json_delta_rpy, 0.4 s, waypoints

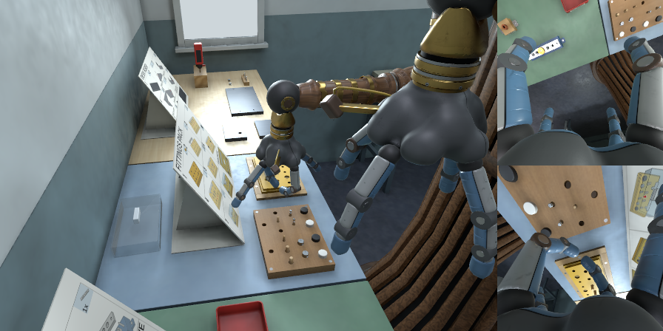R 492 -194 75, 0 -1 -100, 29 -96 1, 13, tips 0 -16 163, 146 0 158, 0 16 163, -146 0 158. L 491 240 362, 0 0 -100, 26 -97 0, 195, tips 0 110 179, 110 0 179, 0 -110 179, -110 0 179. Base. Camera 785 516 672, -23 -80 -56, -96 28 -2

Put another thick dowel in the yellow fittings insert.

{"right": {"position": {"x": 40.0, "y": 160.0, "z": -6.5}, "rotation": {"roll": 0.6, "pitch": -0.5, "yaw": 4.3}, "thumb": {"thumb_x": 0.0, "thumb_y": -0.1, "thumb_z": -0.1}, "index": {"index_x": 0.1, "index_y": 0.0, "index_z": -0.1}, "middle": {"middle_x": 0.0, "middle_y": -0.3, "middle_z": -0.2}, "ring": {"ring_x": 0.2, "ring_y": 0.0, "ring_z": 0.6}}, "left": {"position": {"x": -0.1, "y": -0.4, "z": 0.1}}, "base": {"forward": 0.2, "left": 0.0, "turn_left": 0.0}}
